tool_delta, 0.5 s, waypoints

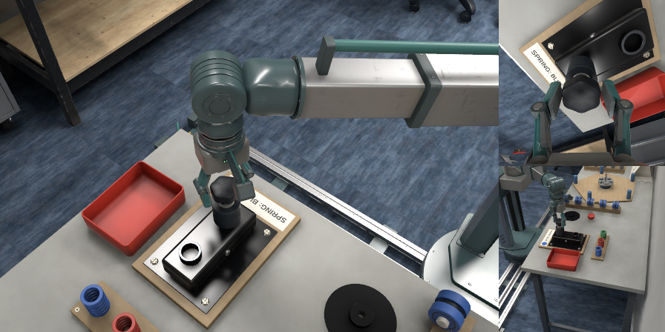R -40 639 458, 0 100 0, -91 0 -40, 55. Camera 782, 0 78 62, 100 0 0

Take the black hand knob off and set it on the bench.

R500499499500500494480
